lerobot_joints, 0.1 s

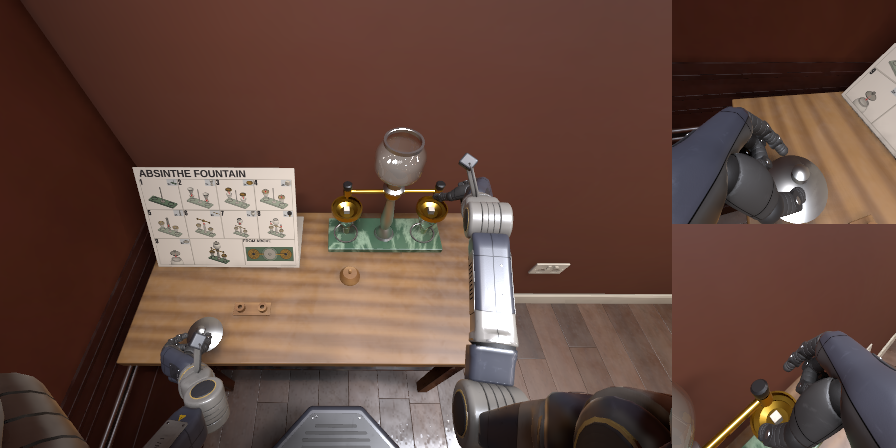R joints 10 16 -2 88 -9 -49 71, 621 -279 265, 62 36 -70, 50 -87 -1, 43, tips 15 8 124, 14 87 126, 6 44 74, -10 40 66, -21 39 59. L joints -36 -34 14 86 -62 -53 171, 326 340 65, 70 0 -71, 0 -100 0, 25, tips 16 -19 124, 15 -75 126, 6 -44 74, -10 -40 66, -22 -39 60. Torso joints 802. Base. Head 0 54. Camera 106 0 834, 59 0 -81, 0 -100 0
{"right_j1.pos": 10.0, "right_j2.pos": 16.0, "right_j3.pos": -2.2, "right_j4.pos": 88.1, "right_j5.pos": -8.8, "right_j6.pos": -49.1, "right_j7.pos": 71.3, "right_grip.pos": 45, "right_thumb_x.pos": 14.6, "right_thumb_y.pos": 7.6, "right_thumb_z.pos": 124.4, "right_index_x.pos": 14.4, "right_index_y.pos": 87.1, "right_index_z.pos": 126.0, "right_middle_x.pos": 6.3, "right_middle_y.pos": 43.8, "right_middle_z.pos": 74.2, "right_ring_x.pos": -9.8, "right_ring_y.pos": 40.3, "right_ring_z.pos": 65.6, "right_little_x.pos": -21.0, "right_little_y.pos": 38.8, "right_little_z.pos": 59.3, "left_j1.pos": -36.1, "left_j2.pos": -33.6, "left_j3.pos": 13.6, "left_j4.pos": 86.3, "left_j5.pos": -61.5, "left_j6.pos": -52.8, "left_j7.pos": 170.9, "left_grip.pos": 26, "left_thumb_x.pos": 15.5, "left_thumb_y.pos": -19.2, "left_thumb_z.pos": 123.8, "left_index_x.pos": 15.2, "left_index_y.pos": -74.5, "left_index_z.pos": 125.6, "left_middle_x.pos": 6.4, "left_middle_y.pos": -43.7, "left_middle_z.pos": 73.8, "left_ring_x.pos": -10.2, "left_ring_y.pos": -40.4, "left_ring_z.pos": 66.0, "left_little_x.pos": -21.5, "left_little_y.pos": -38.7, "left_little_z.pos": 59.8, "t1.pos": 802.3, "forward.pos": 0.0, "left.pos": 0.0, "turn_left.pos": 0.0, "pan.pos": 0.1, "tilt.pos": 53.9}

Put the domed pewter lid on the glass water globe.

{"right_j1.pos": 7.8, "right_j2.pos": 7.4, "right_j3.pos": -2.8, "right_j4.pos": 96.3, "right_j5.pos": -12.7, "right_j6.pos": -49.3, "right_j7.pos": 75.6, "right_grip.pos": 67, "right_thumb_x.pos": 14.7, "right_thumb_y.pos": -7.3, "right_thumb_z.pos": 124.2, "right_index_x.pos": 14.7, "right_index_y.pos": 101.5, "right_index_z.pos": 124.8, "right_middle_x.pos": 6.3, "right_middle_y.pos": 44.1, "right_middle_z.pos": 73.4, "right_ring_x.pos": -9.8, "right_ring_y.pos": 40.3, "right_ring_z.pos": 65.8, "right_little_x.pos": -20.7, "right_little_y.pos": 38.8, "right_little_z.pos": 59.3, "left_j1.pos": -36.8, "left_j2.pos": -30.0, "left_j3.pos": 15.5, "left_j4.pos": 82.0, "left_j5.pos": -62.2, "left_j6.pos": -51.3, "left_j7.pos": 171.0, "left_grip.pos": 26, "left_thumb_x.pos": 15.6, "left_thumb_y.pos": -18.8, "left_thumb_z.pos": 123.9, "left_index_x.pos": 15.2, "left_index_y.pos": -75.1, "left_index_z.pos": 124.8, "left_middle_x.pos": 6.4, "left_middle_y.pos": -43.8, "left_middle_z.pos": 74.0, "left_ring_x.pos": -10.2, "left_ring_y.pos": -40.5, "left_ring_z.pos": 66.5, "left_little_x.pos": -21.3, "left_little_y.pos": -38.7, "left_little_z.pos": 59.9, "t1.pos": 802.3, "forward.pos": 0.0, "left.pos": -0.1, "turn_left.pos": 0.0, "pan.pos": 0.3, "tilt.pos": 53.9}
